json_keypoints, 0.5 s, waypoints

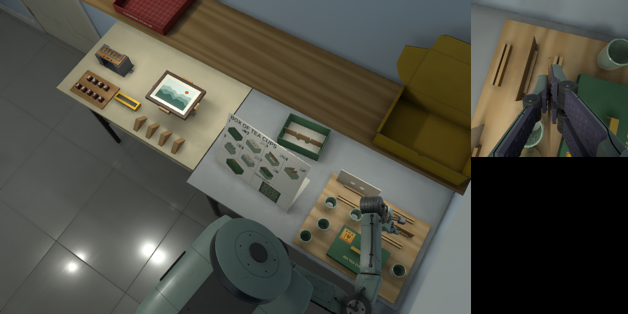R 637 -299 149, 20 -50 -84, -93 -36 -1, 2. Base. Camera 39 -130 1763, 25 30 -92, 65 -76 -7
{"arm": {"points": [612.7, -239.0, 250.4, 646.9, -295.1, 149.4, 626.4, -303.1, 149.3]}, "base": [0.0, 0.0, 0.000]}

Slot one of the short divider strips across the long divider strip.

{"arm": {"points": [651.0, -79.0, 308.1, 700.5, -107.7, 202.2, 687.6, -123.1, 202.3]}, "base": [-0.2, 0.0, -0.001]}
